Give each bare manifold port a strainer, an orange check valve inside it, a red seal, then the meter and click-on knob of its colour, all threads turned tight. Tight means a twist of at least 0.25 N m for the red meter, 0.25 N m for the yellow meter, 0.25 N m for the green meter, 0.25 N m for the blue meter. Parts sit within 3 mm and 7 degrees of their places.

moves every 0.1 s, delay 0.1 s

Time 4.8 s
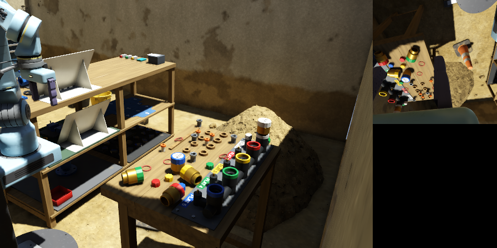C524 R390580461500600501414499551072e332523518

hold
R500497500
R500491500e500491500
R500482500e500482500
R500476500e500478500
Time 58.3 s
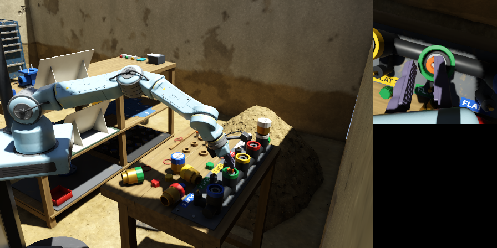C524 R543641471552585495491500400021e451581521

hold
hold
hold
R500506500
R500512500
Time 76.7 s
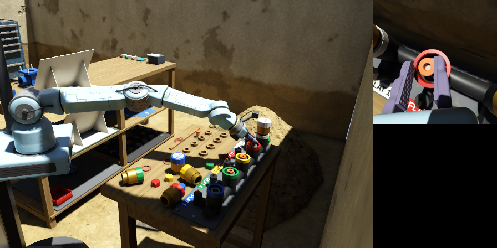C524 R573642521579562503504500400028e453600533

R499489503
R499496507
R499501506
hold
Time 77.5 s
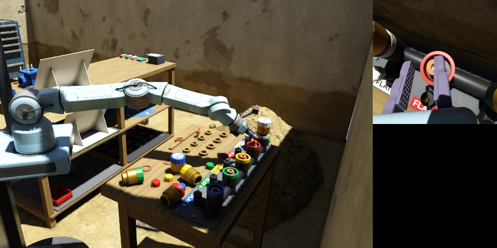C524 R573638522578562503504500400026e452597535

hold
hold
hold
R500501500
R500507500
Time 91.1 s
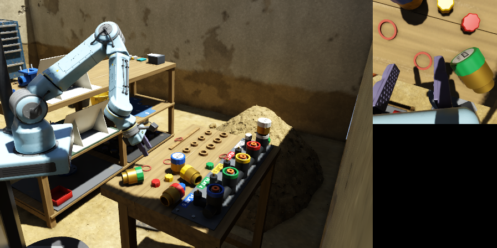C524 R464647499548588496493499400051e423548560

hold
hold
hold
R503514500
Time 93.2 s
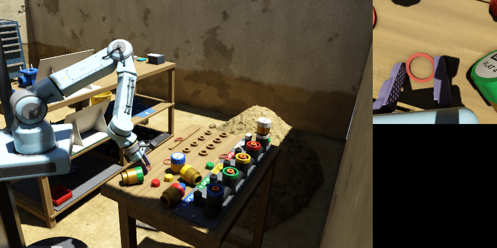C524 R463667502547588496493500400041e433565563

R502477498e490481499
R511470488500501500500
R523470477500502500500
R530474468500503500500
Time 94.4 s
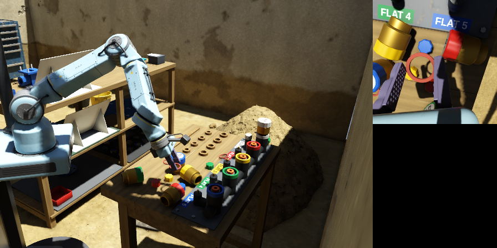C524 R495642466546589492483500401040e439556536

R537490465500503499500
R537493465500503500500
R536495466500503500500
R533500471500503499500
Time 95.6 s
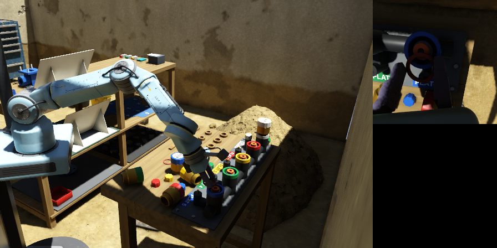C524 R523641441546588489476500403040e449573509

R509506498
R503505499
R501505500
R500503500
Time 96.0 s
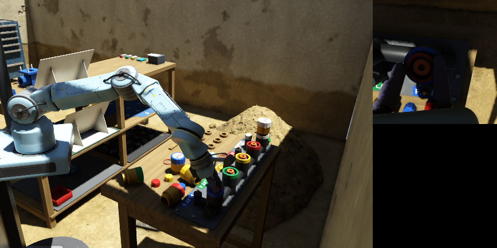C524 R526644440546588489476500403040e450578506

hold
hold
R500501500500500500509
hold
hold
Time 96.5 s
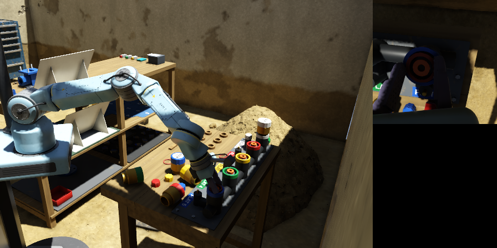C524 R526644440546588489476500403042e450578505

hold
hold
hold
R500489500
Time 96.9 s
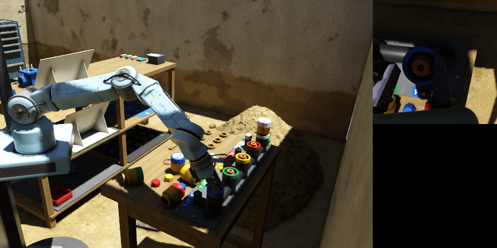C524 R526644440546588489476500403050e450578505

R498478501
R488474513500498497500
R477480529500496495500e488466536
R471487540500496494500e484465544
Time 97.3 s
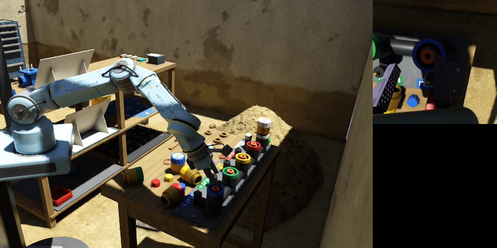C524 R523636444549587490479501402049e449572509

R468495543500496493503e481467543
R467501544500495493500e480471539
R467502545500495494500e479474536
R467504545500495494500e479478534
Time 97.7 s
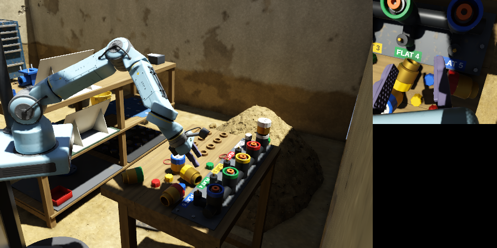C524 R510634464558581493486502401053e442558527

R467505544500495494500e480483533
R467506544500495493500e480487533
R468507544500496493500e481491532
R468509545500496493500e481495533
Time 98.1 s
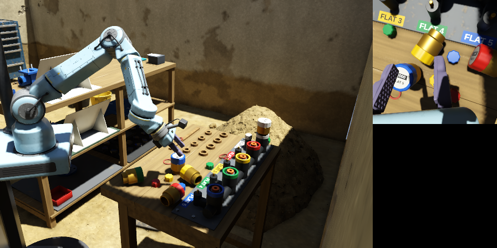C524 R496636484566575497493502400052e433550542

R469510544499495494500e482499533
R469512545499495494500e482503535
R471513543500496493500
R477516537500496493500
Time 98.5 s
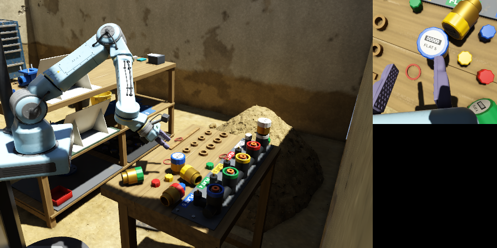C524 R483640504574568501500501400053e426549558

R484518529499496493500
R492513517
R497505506500499498500
hold
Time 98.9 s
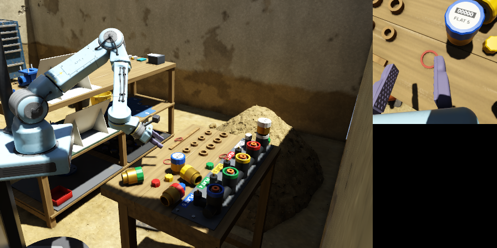C524 R478646515579562503505499400053e423555568

hold
hold
hold
R507518501
R514536502
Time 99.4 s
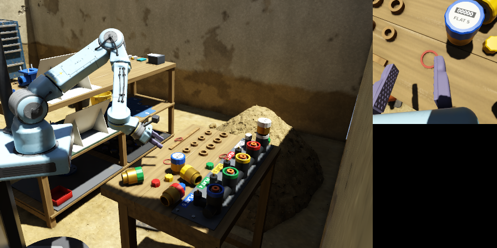C524 R478646515579561503505499400053e424555567

R517544503
R514540502
R509527501
R505515501
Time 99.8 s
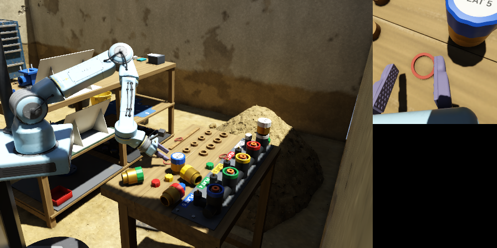C524 R484663515579561503505499400053e432571568

R501505502
R500501503
R500501503500500501500
hold
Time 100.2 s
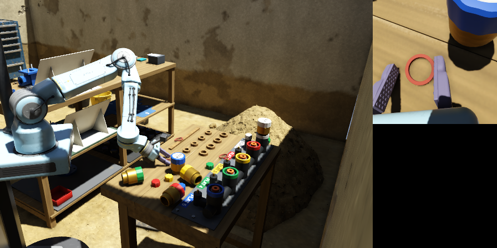C524 R485666515579561503504500400052e434575568

hold
R500501502500499500486
hold
hold
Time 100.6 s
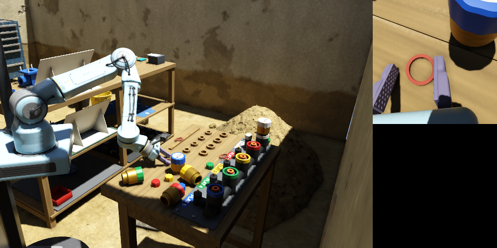C524 R485666516579561503504500400051e434574569

hold
hold
R500501500500500501496
hold
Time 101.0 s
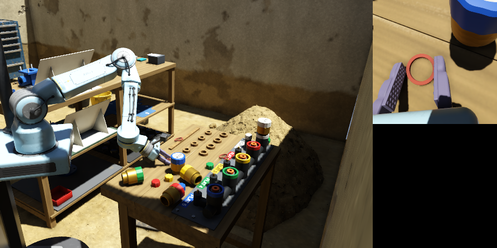C524 R485666516579561504505500400041e434574569

hold
R500490500
R503478501
R516469501
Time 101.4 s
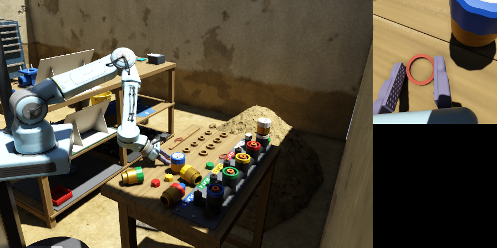C524 R485665516579562504505500400041e433573568

R531469502
R541473503
R545478504
R547482504
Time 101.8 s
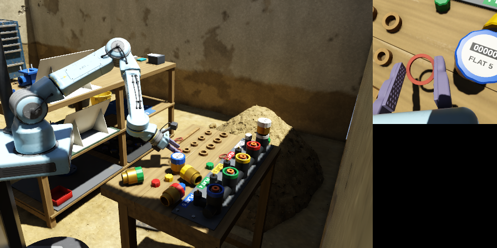C524 R497652516578562504505500400041e430563566

R549483503
R549484503
R548486504
R549488504
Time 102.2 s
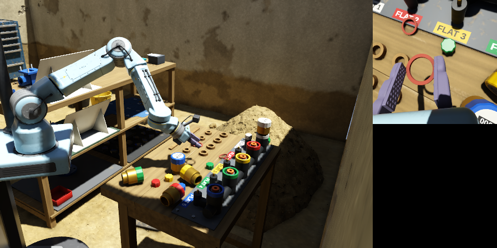C524 R518645517578562504505500400041e433563561

R548489504
R549490504
R549491504500501499500
R549493504e519523478
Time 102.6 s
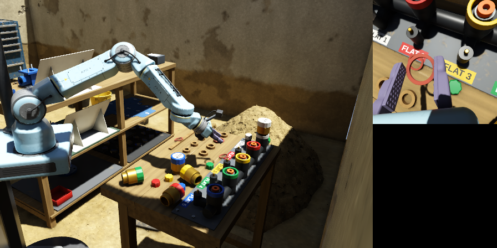C524 R540640517578562503505500400041e439566552

R548495504e521530476
R542500503
R536505503
R522506503
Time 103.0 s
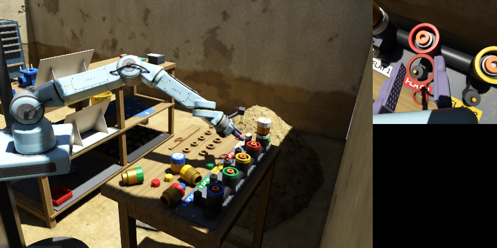C524 R560638518579562502503500400041e447578541

hold
hold
hold
hold
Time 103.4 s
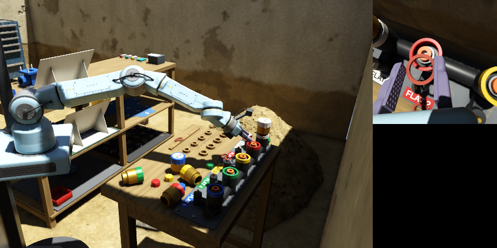C524 R566639518579561503504500400041e450585538

hold
hold
R499501500
hold
hold
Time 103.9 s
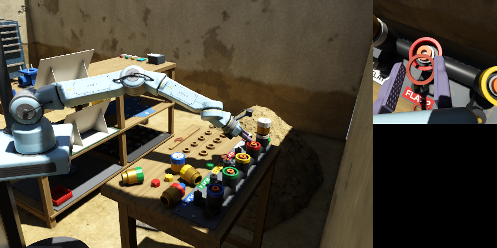C524 R566639518579562503504500400041e450585538

hold
R511504500
R521508500
R519511500
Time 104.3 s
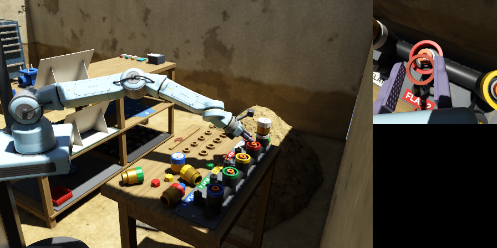C524 R569640518579562503504500400041e451588536

R510507501500499500500
R503504501
R501505500
hold
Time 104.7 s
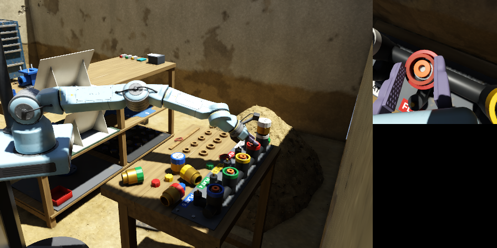C524 R573644518578562503504500400041e453598530

R500501500
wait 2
R500501500500500500510
R500501500500500500509
hold
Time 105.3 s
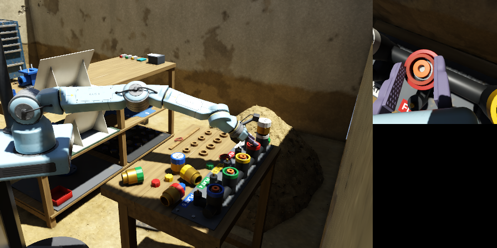C524 R573644518579562503504500400043e453598530

hold
hold
hold
R500489498
R499479498
